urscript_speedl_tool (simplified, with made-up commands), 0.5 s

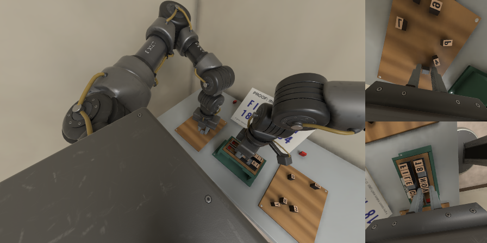R 222 446 180, 0 100 1, -71 1 -70, 17. L 103 519 328, 0 100 0, 83 0 -56, 26. Base. Camera 550, 0 81 59, 100 0 0

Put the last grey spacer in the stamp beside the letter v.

right: speedl(in_tool([0.000, 0.001, 0.000, -0.01, 0.01, 0.00]), a=5)
right: rq_move(181)
left: speedl(in_tool([0.000, -0.001, 0.001, 0.00, 0.00, 0.00]), a=5)
left: rq_move(255)
set_base([0.000, 0.000, 0.000])
